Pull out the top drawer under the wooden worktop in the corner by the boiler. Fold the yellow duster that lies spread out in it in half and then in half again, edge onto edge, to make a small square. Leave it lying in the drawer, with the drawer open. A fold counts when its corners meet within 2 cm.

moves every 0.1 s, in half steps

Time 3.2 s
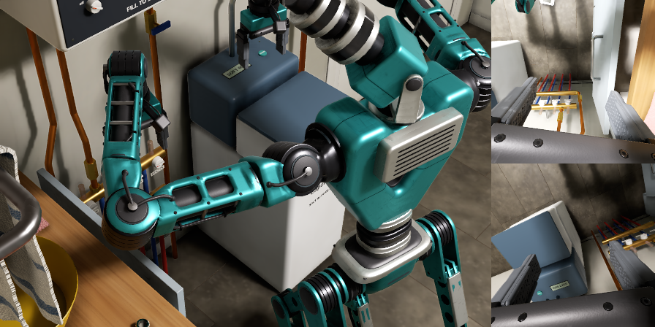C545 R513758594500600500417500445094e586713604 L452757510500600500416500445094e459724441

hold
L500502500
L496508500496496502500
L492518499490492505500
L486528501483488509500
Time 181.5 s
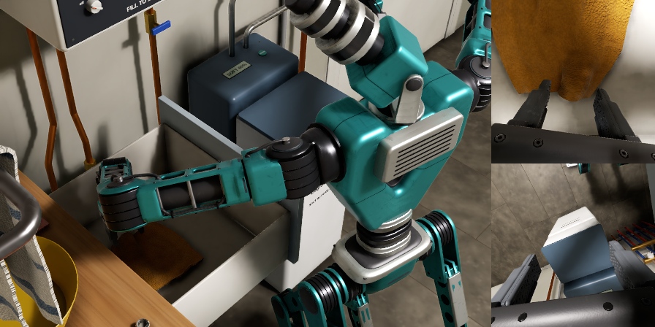C545 R568758603500600500417500445094e640718611 L434840525500600500419500442060e452745466

L494536500
L498536502
L498534500
L500528500
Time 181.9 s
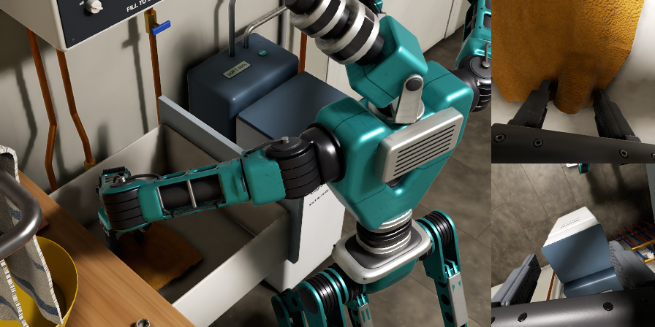C545 R568758603500600500417500445094e640718611 L433848525500600500419500442060e452749470

L500522500500500502506
hold
L500504500
hold
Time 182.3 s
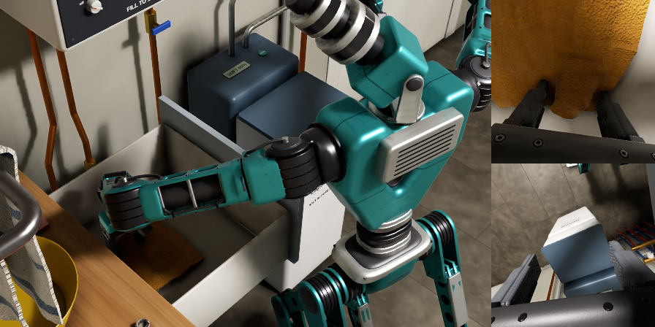C545 R568758603500600500417500445094e640718611 L433851525499600500419499442065e452750471

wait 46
L500504498500500500507
hold
hold
hold
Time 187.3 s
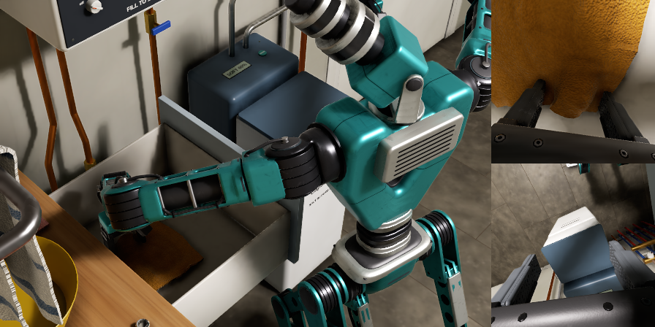C545 R568758603500600500417500445094e640718611 L433851525499600500419500442072e452750471

L502504500500500500507
hold
L502504498500500500507
hold
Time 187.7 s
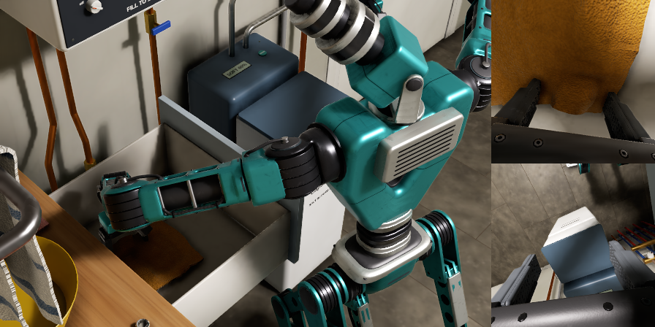C545 R568758603500600500417500445094e640718611 L433851525499600500419500442086e452750471

L502504498498500500507
hold
L502504500
L502504500500500500500
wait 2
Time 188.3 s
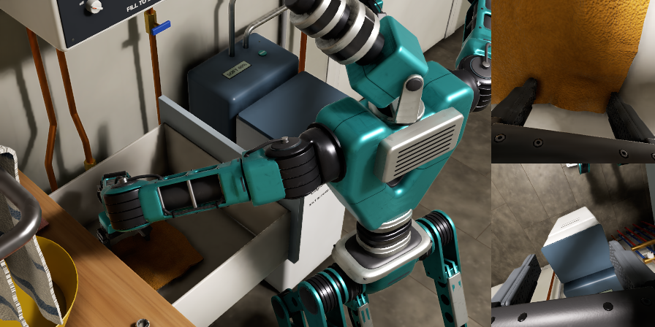C545 R568758603500600500417500445094e640718611 L433851525500600500419500442093e452750471

L500494500e498490502
L502480498
L502458500
L506440496500498500500
